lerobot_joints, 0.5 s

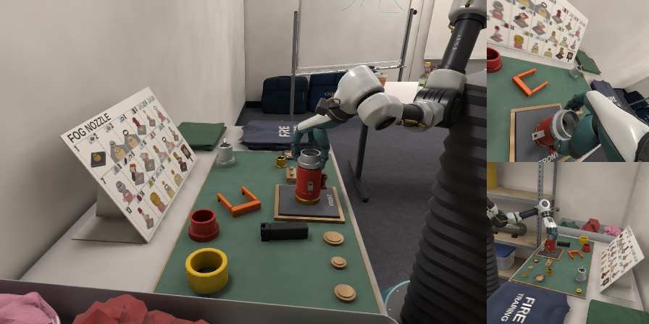R joints 25 -4 81 -41 -101 78, 489 -308 145, 0 0 -100, 6 -100 0, 55, tips 16 10 124, 24 80 125, 6 80 125, -10 43 56, -22 41 51. Torso joints 447. Base. Camera 1085 192 490, -55 -72 -42, -79 62 -2
{"j1.pos": 24.7, "j2.pos": -3.8, "j3.pos": 80.9, "j4.pos": -41.4, "j5.pos": -100.5, "j6.pos": 78.4, "grip.pos": 57, "thumb_x.pos": 15.7, "thumb_y.pos": 10.1, "thumb_z.pos": 124.4, "index_x.pos": 23.9, "index_y.pos": 79.6, "index_z.pos": 125.5, "middle_x.pos": 6.3, "middle_y.pos": 80.2, "middle_z.pos": 125.3, "ring_x.pos": -9.6, "ring_y.pos": 42.7, "ring_z.pos": 56.1, "little_x.pos": -21.7, "little_y.pos": 41.4, "little_z.pos": 51.3, "t1.pos": 446.9, "forward.pos": 0.0, "left.pos": 0.0, "turn_left.pos": 0.0}

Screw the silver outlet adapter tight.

{"j1.pos": 26.3, "j2.pos": -3.7, "j3.pos": 78.5, "j4.pos": -41.5, "j5.pos": -103.3, "j6.pos": 83.5, "grip.pos": 42, "thumb_x.pos": 15.7, "thumb_y.pos": 20.6, "thumb_z.pos": 123.6, "index_x.pos": 22.9, "index_y.pos": 74.5, "index_z.pos": 124.5, "middle_x.pos": 6.7, "middle_y.pos": 75.1, "middle_z.pos": 124.3, "ring_x.pos": -10.1, "ring_y.pos": 42.3, "ring_z.pos": 56.2, "little_x.pos": -21.1, "little_y.pos": 40.7, "little_z.pos": 51.9, "t1.pos": 446.9, "forward.pos": -0.2, "left.pos": 0.1, "turn_left.pos": 0.0}
